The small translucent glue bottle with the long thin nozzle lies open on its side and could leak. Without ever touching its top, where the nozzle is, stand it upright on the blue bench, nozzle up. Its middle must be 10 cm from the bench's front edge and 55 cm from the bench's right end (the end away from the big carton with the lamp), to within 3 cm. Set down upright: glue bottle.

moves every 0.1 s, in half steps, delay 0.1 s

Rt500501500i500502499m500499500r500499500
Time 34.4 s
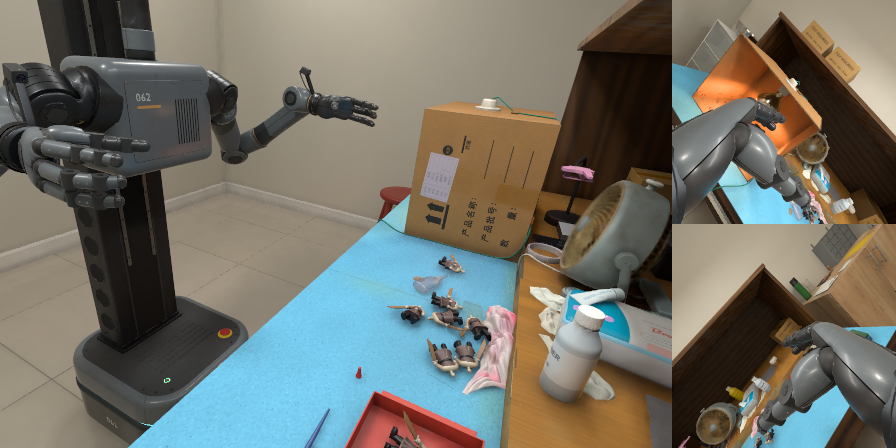C524 R436526358598507521521501402096t517487622i529606624m506607625r482607621e315570403 L513524510540510409409496459096t517513622i529394624m506393625r482393621e410573578

Rt502513502i501506498m500486501r501491501
Rt503522503m500483502r502484503
Rt505536503m500486502r502484502
Rt504532501m500484499r501484501
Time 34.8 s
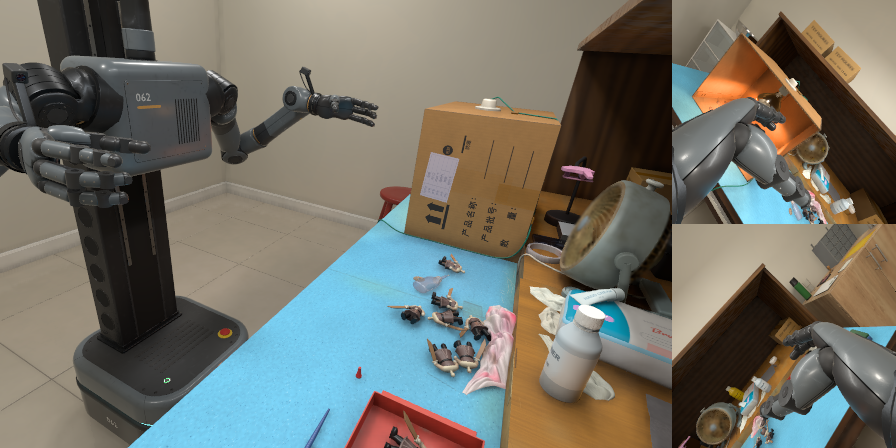C524 R436526358598507521521501402080t519504625i529609622m506593626r483594623e315570403 L513524510540510409409496459096t517513622i529394624m506393625r482393621e410573578

Rt504529498m500484498r501484500
Rt503519497m500484497r501484499
Rm500485496r501484498
Rm500485495r501485496
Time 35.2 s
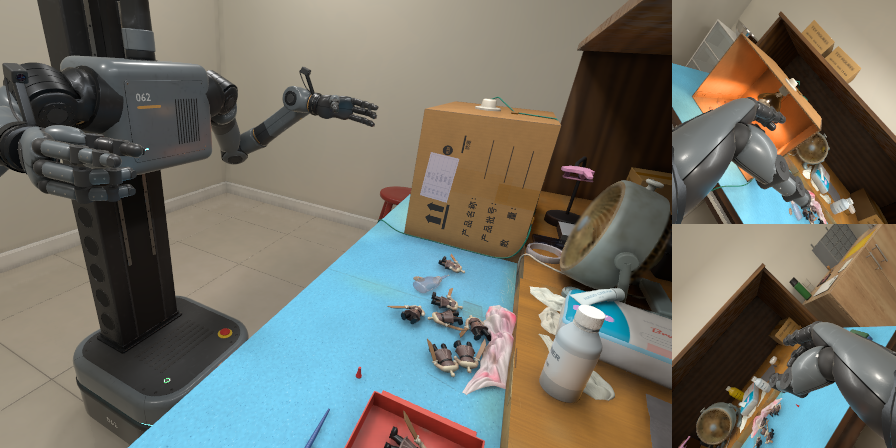C524 R436526358598507521521501402037t524538624i529610622m506573624r485574623e315570403 L513524510540510409409496459096t517513622i529394624m506393625r482393621e410573578

Rm500486494r501485495
Rm500486493r501486494
Rm500487492r501486493
Rm500488491r501487493
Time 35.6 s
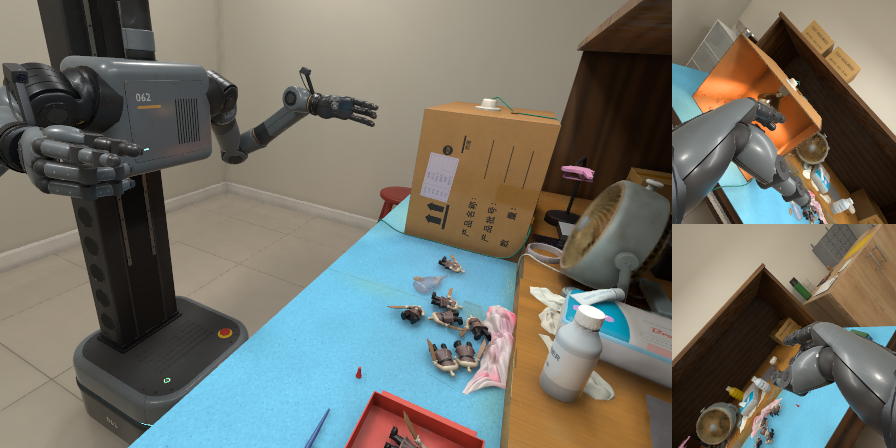C524 R436526358598507521521501402025t524541623i529610622m506554616r487554616e315570403 L513524510540510409409496459096t517513622i529394624m506393625r482393621e410573578

Rm500492494r501491495
R508500503497500504500m500493493r501492494
R521500510493498507500m500493493r501492494
R539502519490496512500m500493493r501492493
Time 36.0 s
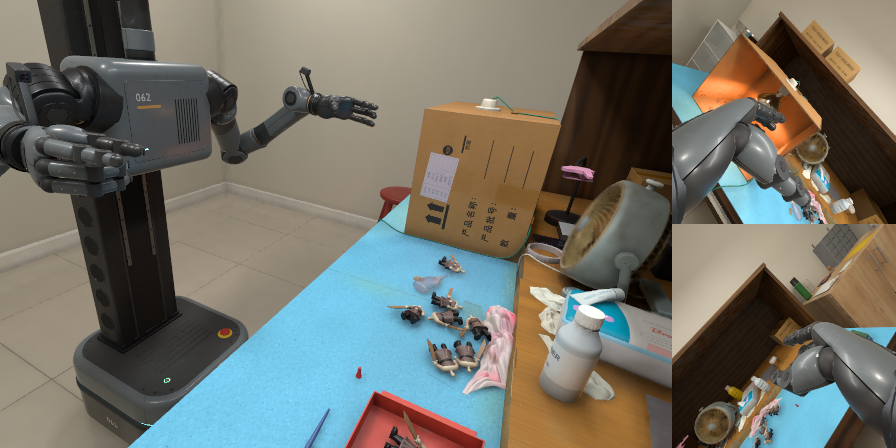C524 R437526359597509521521499402019t524541623i529610622m506542606r488541608e315570402 L513524510540510409409496459096t517513622i529394624m506393625r482393621e410573578

R554502526485494518500m500494493r501493493
R565502532480494523500m500494492r500493493
R573504535477494524500m500495492r500494493
R577506538477492526500m500495492r500494492
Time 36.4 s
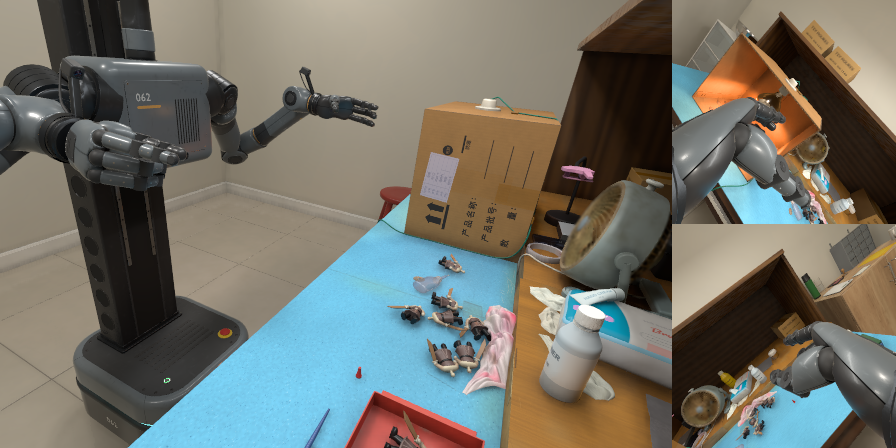C524 R450527365594525523526490404015t524541623i529610622m506534596r488531599e323568389 L513524510540510409409496459096t517513622i529394624m506393625r482393621e410573578

R578508540477492528500m500496492r500495492
R578508540475492526500m500496492r500495492e586450418
R579508538475492526500m500498493r500496493e594448429
R579510538475492526500t500501500m500499495r500498494e600444438
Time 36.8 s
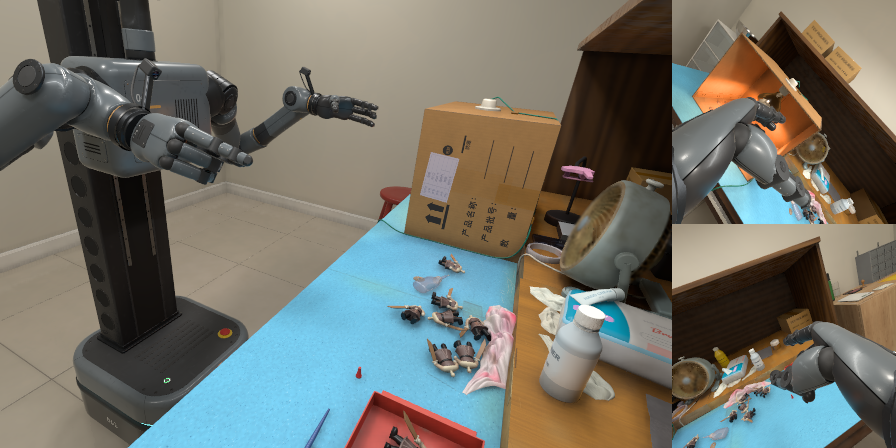C524 R467530373585547522535479409012t524541623i529610622m506529586r489525589e339559370 L513524510540510409409496459096t517513622i529394624m506393625r482393621e410573578

R578510540475492526500m500501496r500499496e606448452
R576512540477492528500m500501497r500500496e613458467
R576512540477492528500m500501497r500500497e617468482
R578514542475492526500m500501497r500501497
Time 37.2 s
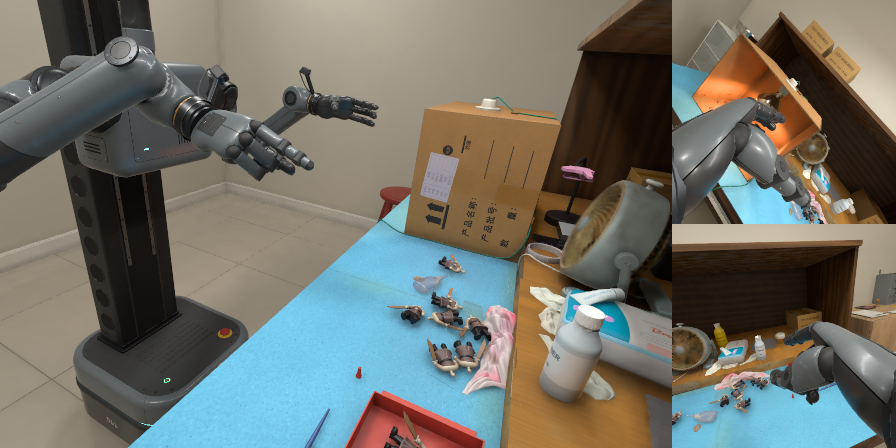C524 R486533382571569514546471416011t524542623i529610622m506529580r489523582e368546358 L513524510540510409409496459096t517513622i529394624m506393625r482393621e410573578

R576514542475490526500m500501497r500501497
R574516541477490526500m500501497r500501497
R574516541477490526500m500502497r500501497
R572516541475490526500m500502497r500501497e600478532
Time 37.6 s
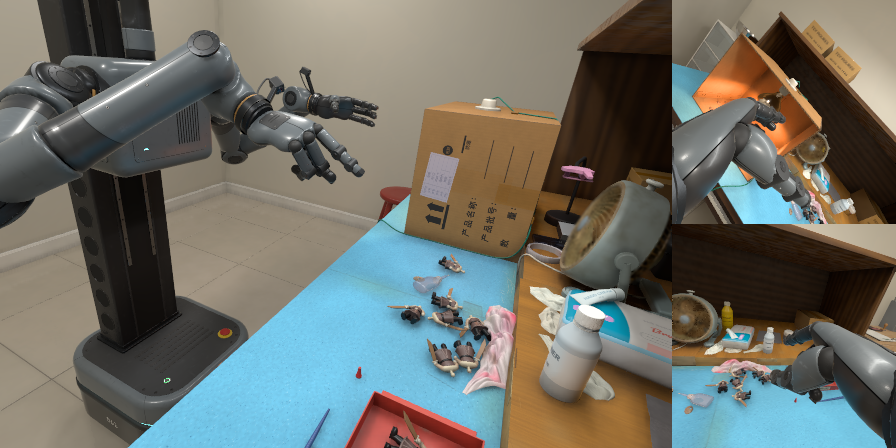C524 R502537389555584504557467425012t524542623i529610622m506531576r489525578e392540360 L513524510540510409409496459096t517513622i529394624m506393625r482393621e410573578

R570518541475492526500m500502497r500501497
R568520540477492526500m500502497r500501497e587462538
R566518538477490526500m500502497r500501497e579440536
R565518536477490526500r500501497e574434541
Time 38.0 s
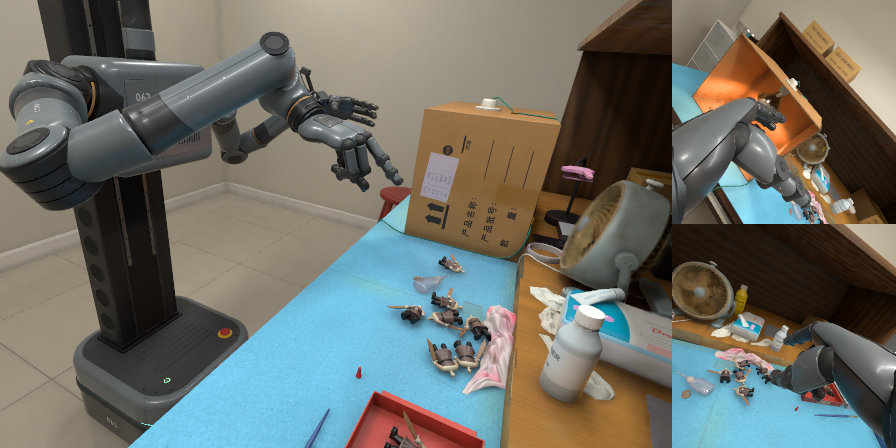C524 R517541397537593490568466434014t524542623i529610622m506534571r488526574e411531368 L513524510540510409409496459096t517513622i529394624m506393625r482393621e410573578

R563518535477490526500m500502497r500501497e570444551
R559520535475490524500r500501497e563446556
R557522534477492524500m500502498r500502497e562450564 Le500500500
R553522532477492526500m500502498e560456574
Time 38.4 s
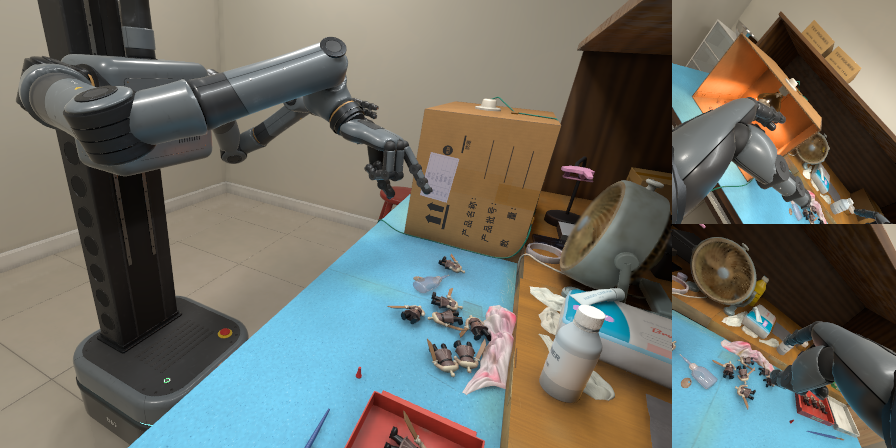C524 R529545403519595475577470444015t524542623i529610622m506536568r488528570e426518380 L513524510540510409409496459096t517513622i529394624m506393625r482393621e410573578

R553522532477490526500m500502498r500502498e553462580
R549520531477490524500m500502498r500502498e550464588 Le502500500
R543520530477490524500m500502498r500502497e544474595
R540518527477490524500m500502498r500502497e535488600
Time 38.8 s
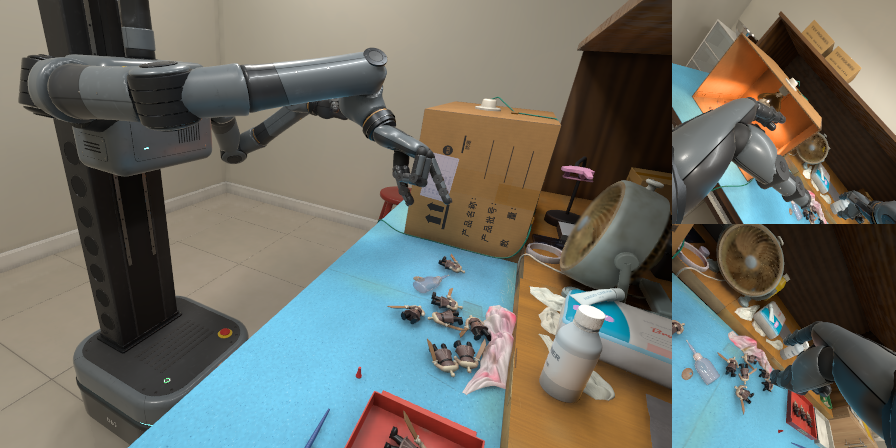C524 R540549408502591458586477454016t524542623i529610622m506539566r488530567e437511400 L513524510540510409409496459096t517513622i529394624m506393625r482393621e410573578

R535518522480492521500r500502497e529492601
R525516519485494516500r500502498e519496589
R516510515490494510500r500502498
R508508510495496507500r500502498
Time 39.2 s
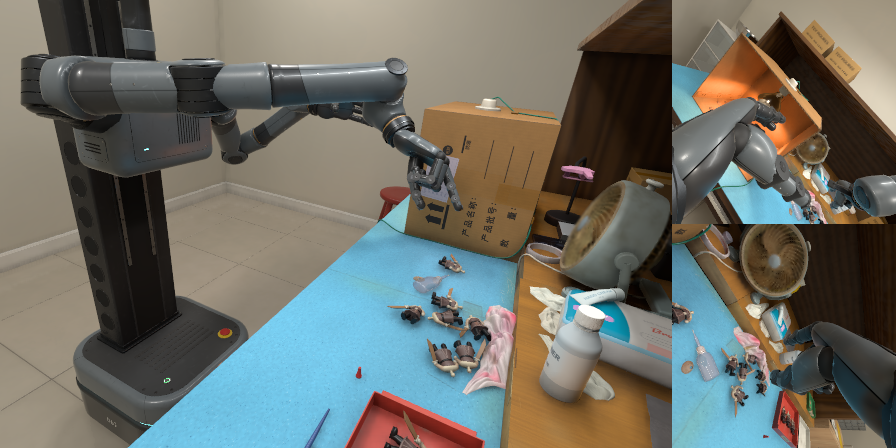C524 R545551410492585448590484459017t524542623i530610622m506540564r488533564e441509415 L513524510540510409409496459096t517513622i529394624m506393625r482393621e410573578

Rr500502498
Rr500502498
Rr500502498
Rr500502498
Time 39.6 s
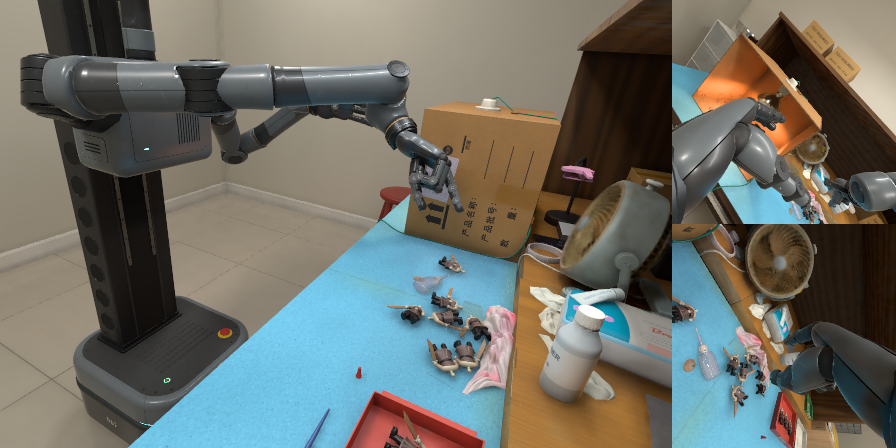C524 R545552411491584447591485460017t524542623i530610622m506540564r487535561e442510421 L513524510540510409409496459096t517513622i529394623m506393625r482393621e410573578

R500504500 L500504500
R500516500r500501499e500514500 L500514500e500516500
R500530500e500530500 L500528500e502532500
R500542500e500540500 L500540500e500540500
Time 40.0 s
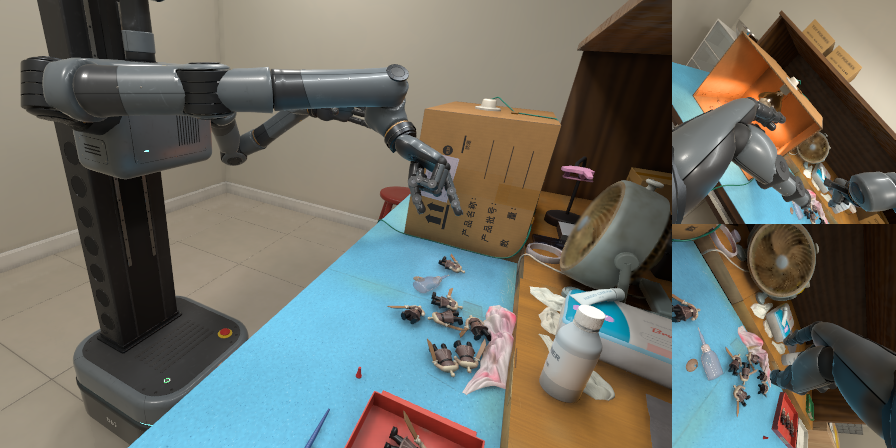C524 R545555411491584447591485460017t524542623i530610622m506540564r487537559e442511421 L513527510540510409409496459096t517513622i529394624m506393625r482393621e410574578

R500550500e500546500 L500550500e492542499
R500548500e500546500 L500550500e492542499
R500542500e500542500 L500542500e498540500
R500538500e500538500 L500538500e500540500
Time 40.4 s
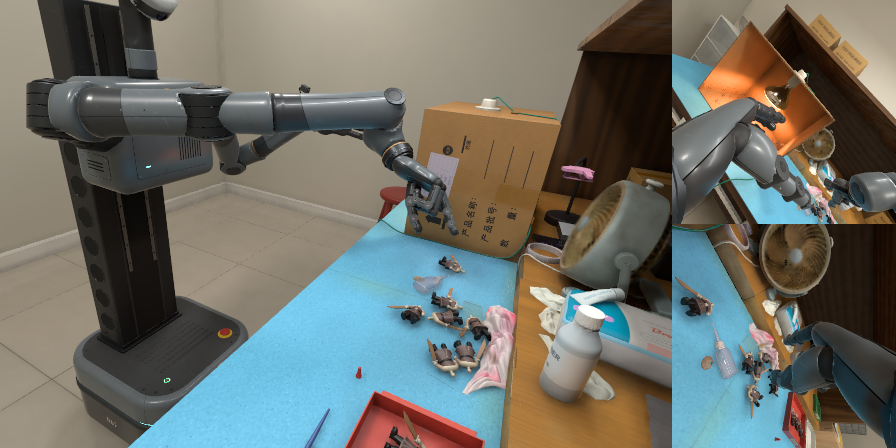C524 R546565411491584447591485460017t524542623i529610622m506540564r487537559e442521421 L513537510540510409409496459096t517513622i529394623m506393625r482393621e409583578

R500538500e500538500 L500538500e500538500
R500536500e500538500 L498536500e500538500
R498536500e500538500 L498536500e502538502
R498540500e500540500 L500540500e502540500
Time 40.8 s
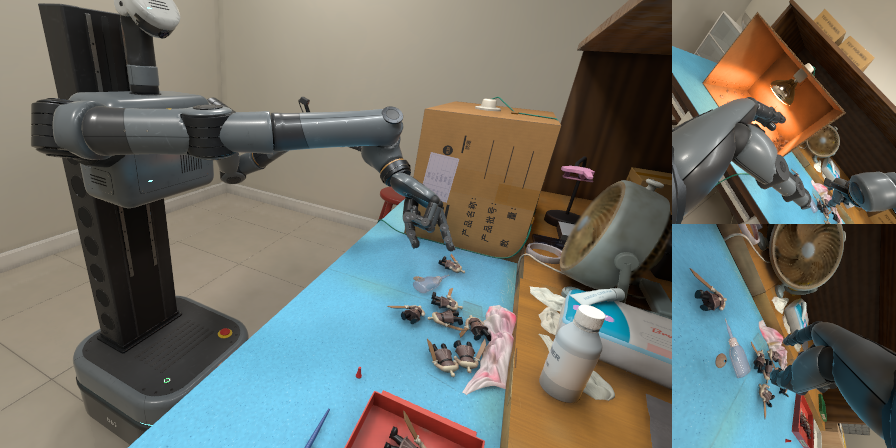C524 R546574411491584447591485460017t524542623i530610622m506540564r487537559e442529421 L513546510540510409409496459096t517513622i529394624m506393625r482393621e409592578

R500542500e500542500 L500542500e500542500
R500538500e500540500 L500536500e504540501
R500526500e500534500 L500526500e511538504
R500510500 Le510522502
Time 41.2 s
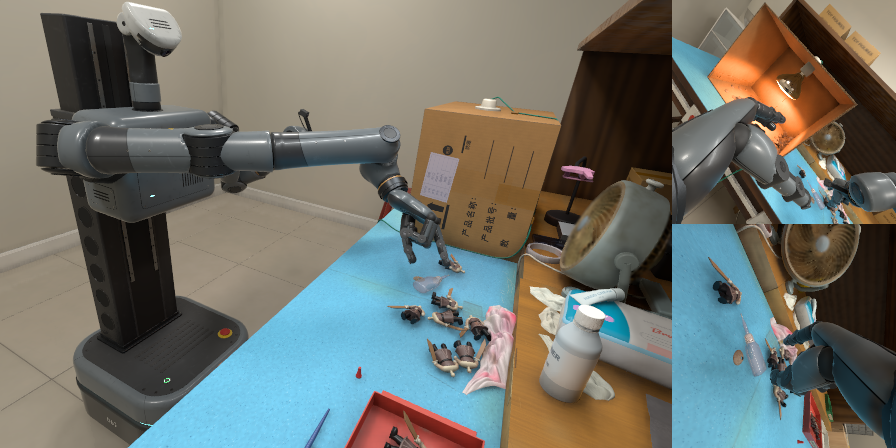C524 R545582411491584447591485461017t524542623i530610622m506540564r487537559e442538421 L513554510540510409409496459096t517513622i529394623m506393625r482393621e409601578

hold
hold
hold
hold
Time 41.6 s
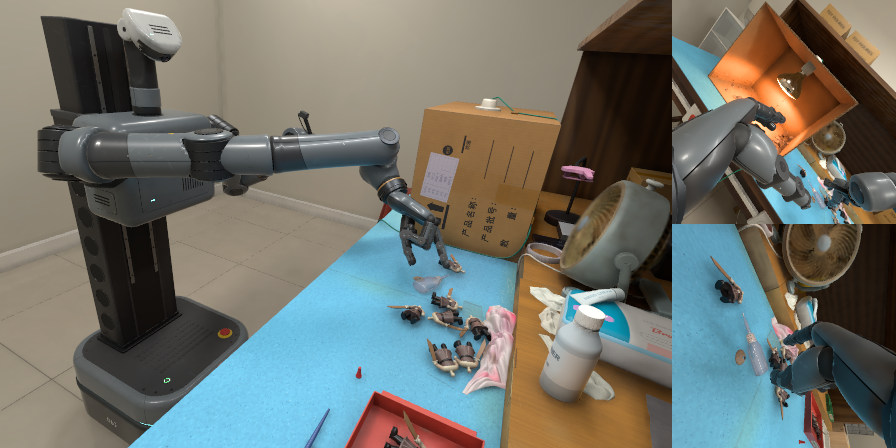C524 R545583411491584447591485460017t524542623i530610622m506540564r487537559e442540421 L513555510540510409409496459096t517513622i529394624m506393625r482393621e410604578

R500502500 L500502500
R502506500
R504508503
R505508505500498500500
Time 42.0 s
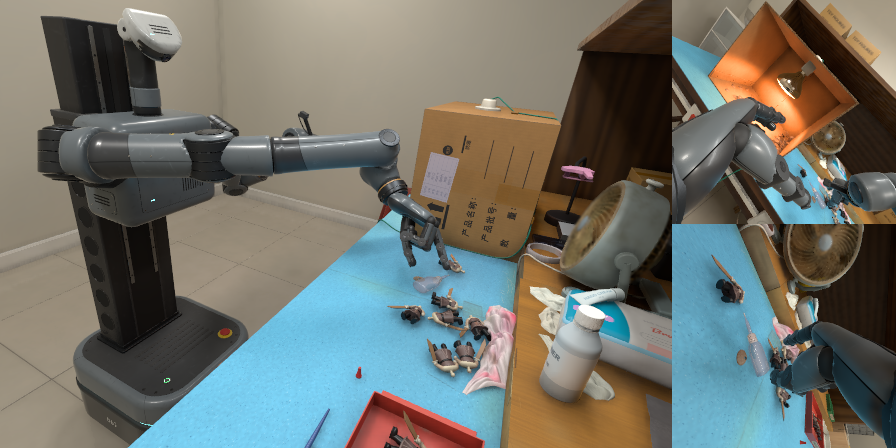C524 R546584411491584447591485460017t524542623i530610622m506540564r487537559e442541422 L513555510540510409409496459096t517513622i529394624m506393625r482393621e410604578

R504508503
R502510500
R502512500
R502512502
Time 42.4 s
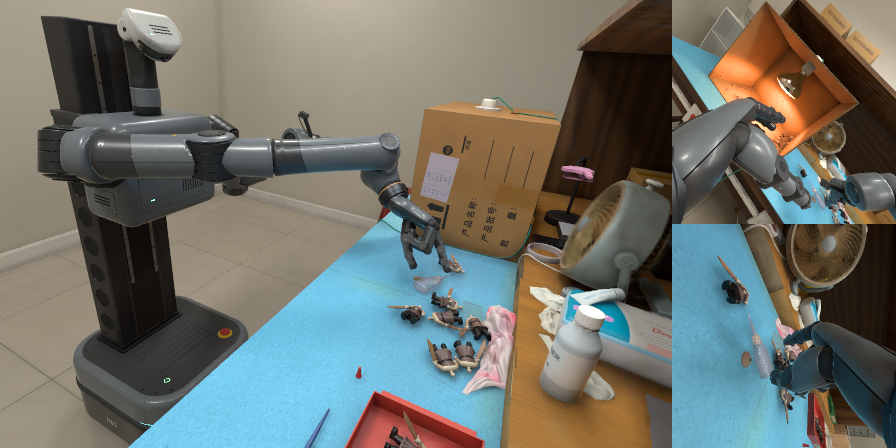C524 R547586412491584447591485461017t524542623i530610622m506540564r487537559e442542425 L513555510540510409409496459096t517513622i529394623m506393625r482393621e410604578

R502510502498498500500
R500510500
R500510498500500500500
R500510498
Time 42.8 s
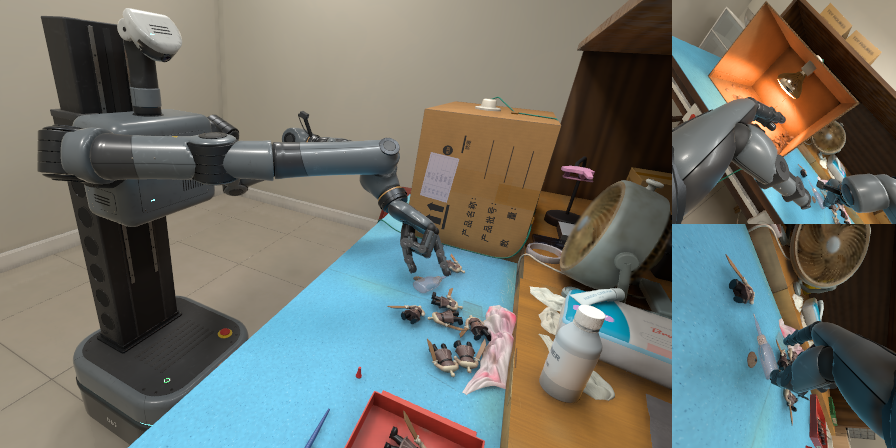C524 R547588412492584446591485462017t524542623i530610622m506540564r487537559e442543425 L513555510540510409409496459096t517513622i529394624m506393625r482393621e410604578

R500510500
R500510500
R500510500
R500510500
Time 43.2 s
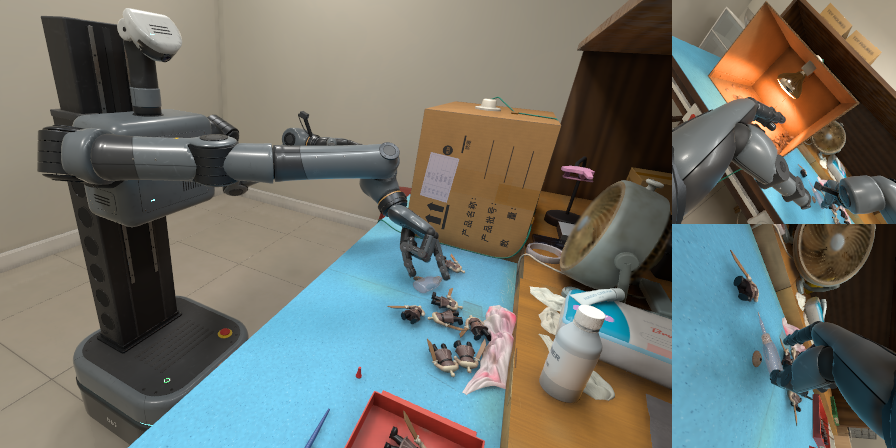C524 R547590412492584446591485462017t524542623i530610622m506540564r487537559e442544425 L513555510540510409409496459096t517513622i529394624m506393625r482393621e410604578

R500510502
R500510502
R500512500
R500512500
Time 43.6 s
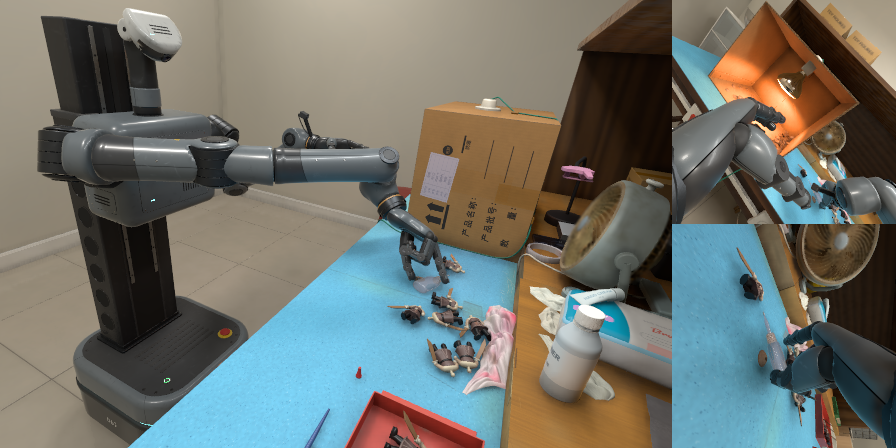C524 R547593412492584446591485462017t524542623i530610622m506540564r487537559e442545426 L513555510540510409409496459096t517513622i529394624m506393625r482393621e410604578

R500510500
R500500500t500501499
R500498498t500497500
hold
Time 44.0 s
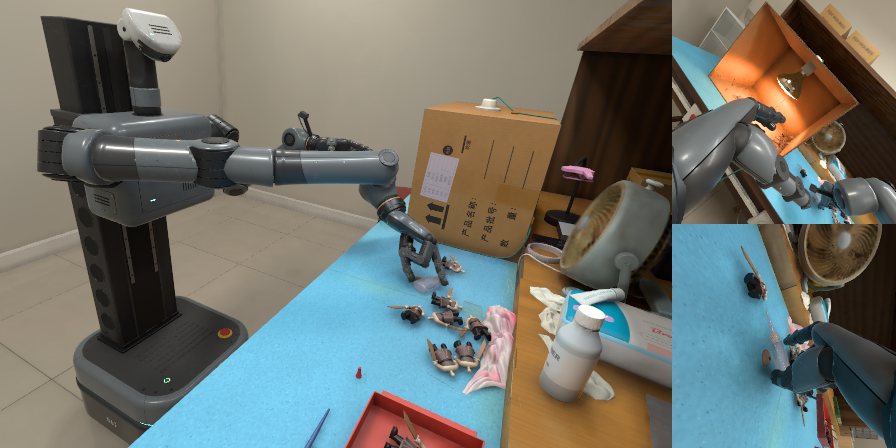C524 R547594412492584446591485462017t524542622i530610622m506540564r487537559e442545427 L513555510540510409409496459096t517513622i529394624m506393625r482393621e410604578

Rt500500499
Rt501502499
Rt501502500
Ri500496501
Ri500498501
Ri499489504
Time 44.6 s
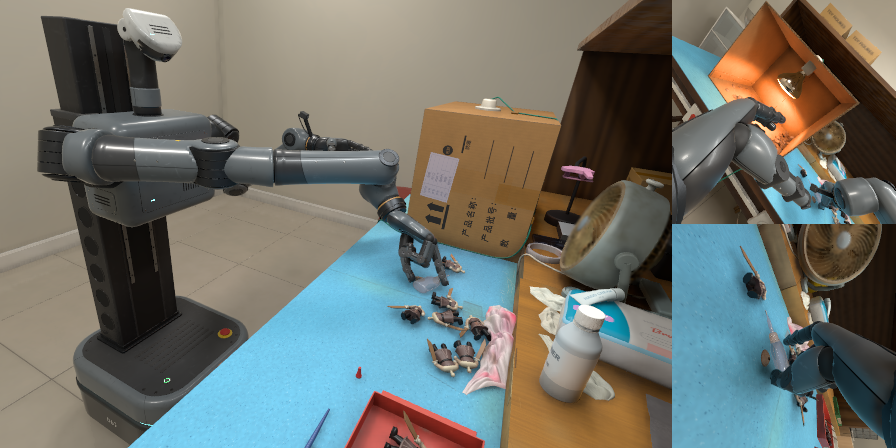C524 R547594412492584446591485462015t524542622i529606623m506540564r487537559e442545426 L513555510540510409409496459096t517513622i529394624m506393625r482393621e410604578

Ri499489503
Ri499489503
Rt500499500i499489502
Ri499489501
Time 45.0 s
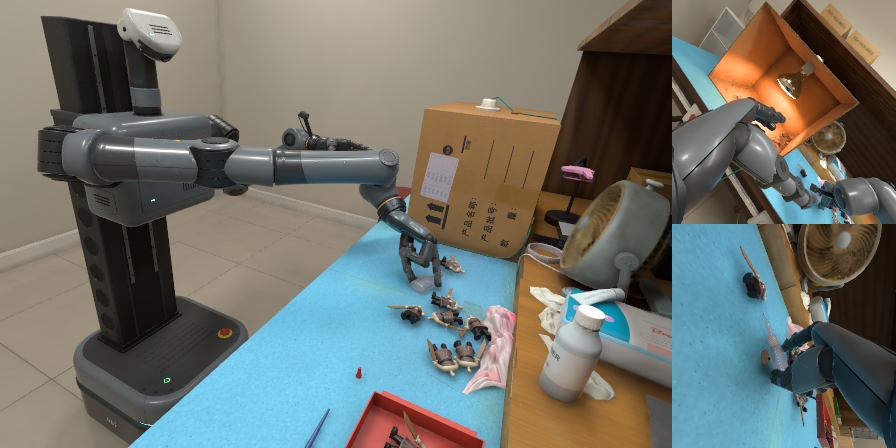C524 R547594412492584446591485462009t525542623i528595627m506540564r487537559e442545426 L513555510540510409409496459096t517513622i529394623m506393625r482393621e410604578

Ri499489501
Rt500503499i499488501
Rt501507497i499489500
Rt501508497i499489500
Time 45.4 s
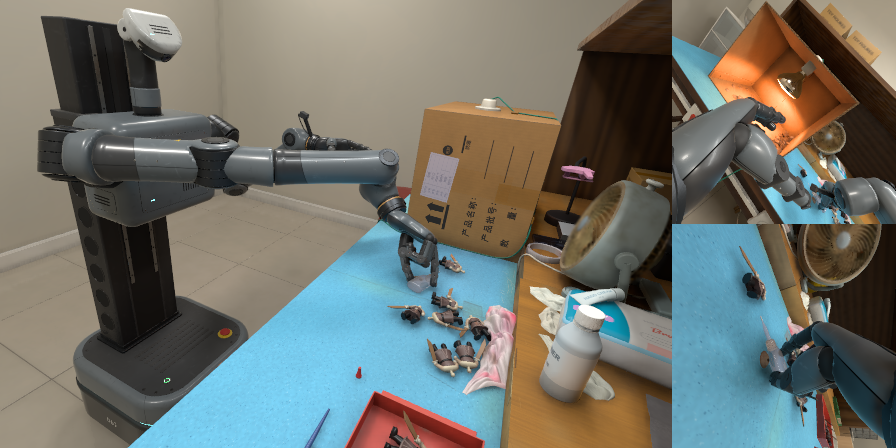C524 R547593412492584446591485462008t524539623i527586628m506540564r487537559e442545426 L513555510540510409409496459096t517513622i529394623m506393625r482393621e410604578

Rt501510496
Rt502513495
Rt502516494
R498498500
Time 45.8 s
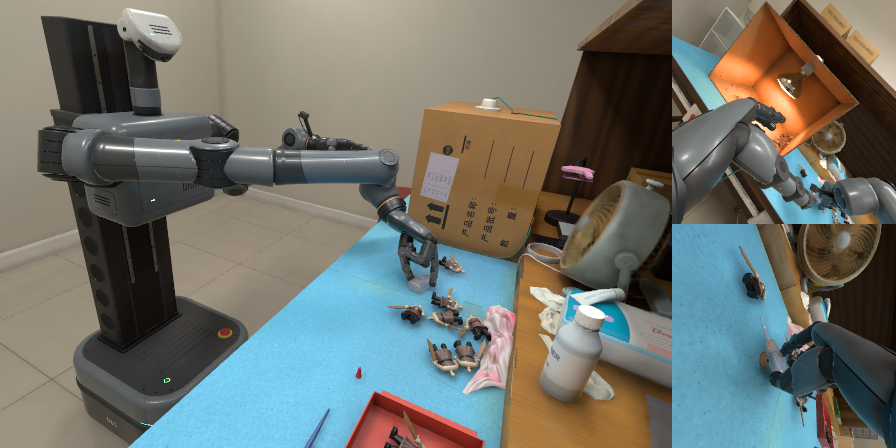C524 R547593412492584446591485462007t524540623i527586628m506540564r487537559e442545426 L513555510540510409409496459096t517513622i529394624m506393625r482393621e410604578

R498494498
R497486495502500500500
R494476497504500499500
R490468490510500492500
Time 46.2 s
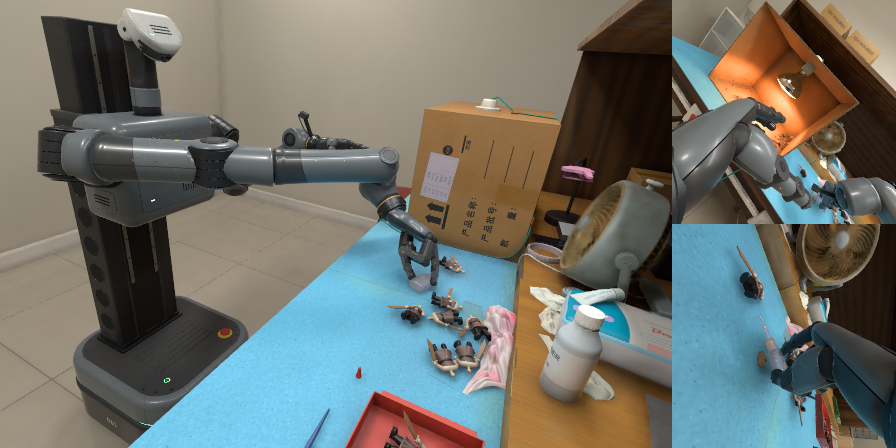C524 R547592412492584447591485462005t524543622i527588627m506540564r487537559e442545424 L513555510540510409409496459096t517513622i529394624m506393625r482393621e410604578

R482464485517498487500
R472466475523498484500
R466468472528498481500
R462472471530498479500
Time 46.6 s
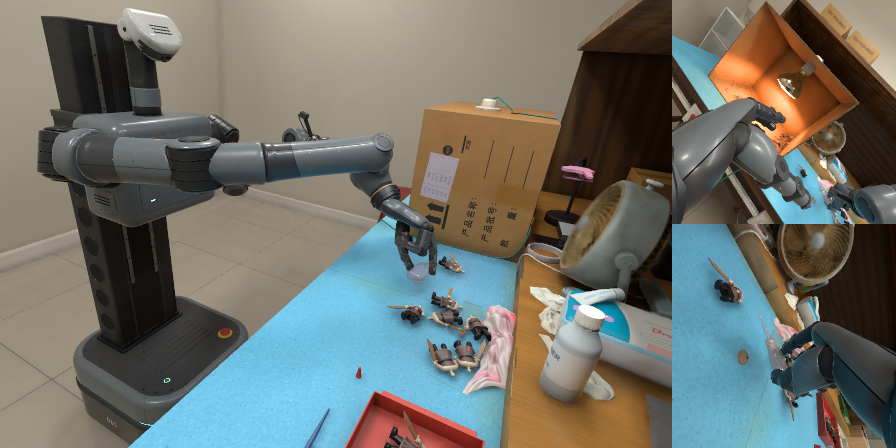C524 R542584408502591459590480461005t524543622i527588627m506540564r487537559e436541398 L513555510540510409409496459096t517513622i529394623m506393625r482393621e410604578

R460476471532498479500
R461482469532498479500
R461488469530498479500
R461492469530498479500
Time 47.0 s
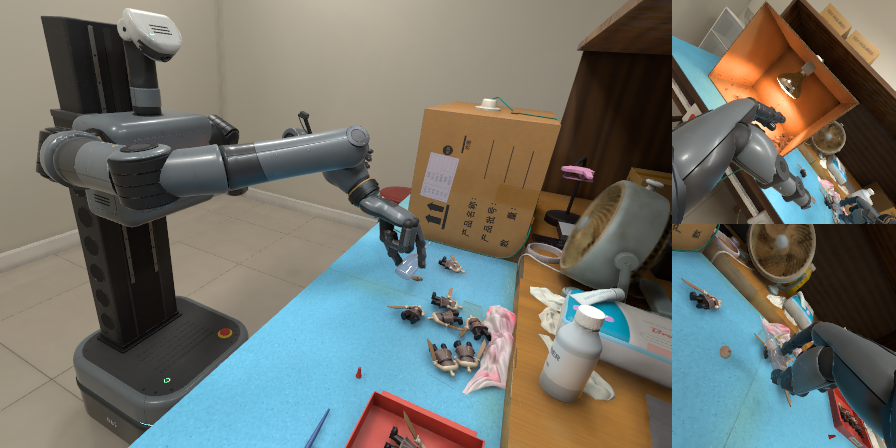C524 R535580403517596478587475458005t524543622i527588627m506540564r487537559e427541382 L513555510540510409409496459096t517513622i529394624m506393625r482393621e410604578

R461492469530496479500e433528433
R461494469530498477500
R461500469530498477500
R461500469530498479500
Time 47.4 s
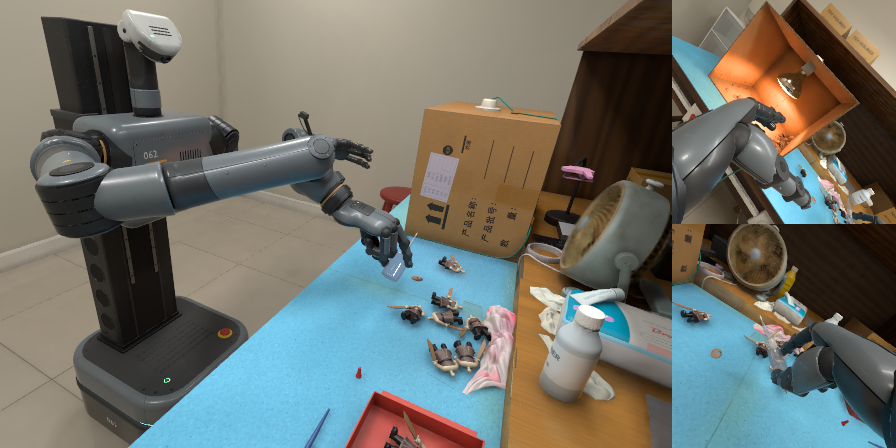C524 R527578397534594499583470453005t524543622i527588627m506540564r487537559e411547367 L513555510540510409409496459096t517513622i529394623m506393625r482393621e411604578

R461502469530498479500
R463506469530496479500
R463510469530496477500
R462510471530498477500
